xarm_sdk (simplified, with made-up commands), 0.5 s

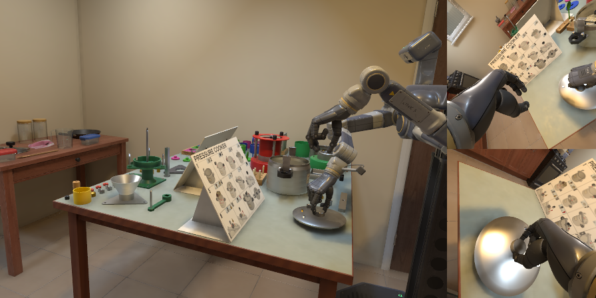R 369 328 46, 0 0 -100, 68 73 0, 19, tips 15 23 124, 14 71 125, 6 44 66, -10 40 59, -21 40 54. L 380 494 313, 0 0 -100, -98 21 0, 21, tips 15 -29 124, 24 -65 125, 6 -65 126, -10 -40 66, -22 -39 60. Base. Camera 369 1457 493, 32 -92 -21, -94 -33 4
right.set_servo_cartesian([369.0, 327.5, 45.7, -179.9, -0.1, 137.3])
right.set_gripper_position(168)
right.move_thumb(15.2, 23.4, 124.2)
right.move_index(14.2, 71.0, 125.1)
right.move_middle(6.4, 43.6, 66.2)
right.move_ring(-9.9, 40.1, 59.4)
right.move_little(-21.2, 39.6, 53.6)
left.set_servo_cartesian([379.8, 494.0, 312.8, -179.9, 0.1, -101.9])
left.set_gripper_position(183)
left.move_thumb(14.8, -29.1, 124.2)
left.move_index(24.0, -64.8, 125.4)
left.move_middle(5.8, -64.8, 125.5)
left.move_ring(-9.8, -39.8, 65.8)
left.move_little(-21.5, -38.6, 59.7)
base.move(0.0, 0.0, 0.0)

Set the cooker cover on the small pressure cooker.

right.set_servo_cartesian([368.3, 324.8, 154.7, -179.9, -0.1, 138.0])
right.set_gripper_position(35)
right.move_thumb(18.3, 56.9, 111.3)
right.move_index(20.1, 37.2, 112.2)
right.move_middle(6.4, 44.7, 63.2)
right.move_ring(-9.9, 41.1, 56.7)
right.move_little(-21.2, 40.8, 52.0)
left.set_servo_cartesian([379.3, 493.4, 313.3, -179.8, 0.1, -101.9])
left.set_gripper_position(187)
left.move_thumb(14.7, -29.2, 124.3)
left.move_middle(5.8, -64.7, 125.6)
left.move_ring(-9.9, -40.3, 65.5)
left.move_little(-21.1, -39.1, 59.4)
